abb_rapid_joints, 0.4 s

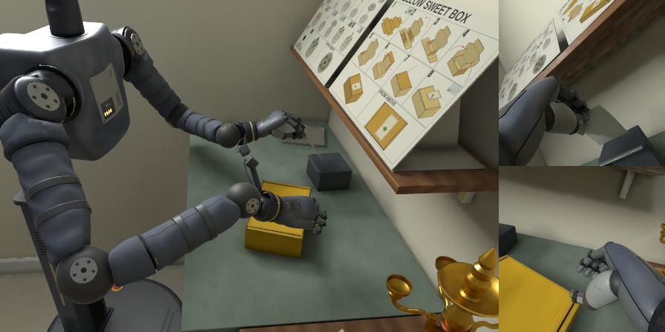R joints 39 40 -47 100 40 -41 50, 623 -114 125, 20 51 -84, 96 7 27, 30, tips 15 25 125, 21 70 125, 4 70 125, -12 70 122, -27 72 109. L joints 18 31 -42 111 -58 -63 81, 610 215 186, 85 26 -47, -45 -13 -88, 0, tips 15 -44 123, 21 -53 126, 4 -54 125, -12 -44 120, -27 -50 109. Torso joints 768. Base. Camera 546 -841 717, -7 85 -53, 99 11 4
T_ROB_R: MoveAbsJ [39.5,40.2,-47.4,99.5,40.1,-41.0,49.9], vmax, fine, tool0;
T_ROB_R: g_MoveTo 30.1;
T_ROB_R: Set_thumb [14.9,24.5,124.5];
T_ROB_R: Set_index [20.9,69.7,125.5];
T_ROB_R: Set_middle [3.6,69.5,124.8];
T_ROB_R: Set_ring [-12.3,69.8,121.7];
T_ROB_R: Set_little [-27.2,71.9,108.8];
T_ROB_L: MoveAbsJ [18.5,30.7,-41.8,110.6,-58.3,-62.7,81.0], vmax, fine, tool0;
T_ROB_L: g_MoveTo 0.0;
T_ROB_L: Set_thumb [14.7,-44.2,123.1];
T_ROB_L: Set_index [20.6,-52.6,125.8];
T_ROB_L: Set_middle [3.7,-54.1,125.1];
T_ROB_L: Set_ring [-11.9,-43.9,119.8];
T_ROB_L: Set_little [-27.3,-49.7,109.1];
Set_torso [768.4];
Set_base [0.0,0.0,0.0];

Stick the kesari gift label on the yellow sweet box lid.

T_ROB_R: MoveAbsJ [39.5,40.3,-47.4,99.6,40.2,-41.1,49.9], vmax, fine, tool0;
T_ROB_R: g_MoveTo 29.9;
T_ROB_R: Set_thumb [14.7,24.6,124.6];
T_ROB_R: Set_index [20.9,69.5,124.7];
T_ROB_R: Set_middle [3.6,69.6,124.8];
T_ROB_R: Set_ring [-12.3,69.7,121.8];
T_ROB_R: Set_little [-27.3,71.7,108.8];
T_ROB_L: MoveAbsJ [17.6,28.1,-45.4,114.3,-59.5,-62.1,78.2], vmax, fine, tool0;
T_ROB_L: g_MoveTo 0.5;
T_ROB_L: Set_thumb [19.7,-73.2,107.1];
T_ROB_L: Set_index [18.6,-27.6,112.8];
T_ROB_L: Set_middle [4.6,-44.0,119.7];
T_ROB_L: Set_ring [-11.9,-43.8,119.8];
T_ROB_L: Set_little [-27.4,-49.7,109.1];
Set_torso [767.5];
Set_base [0.1,0.0,0.0];
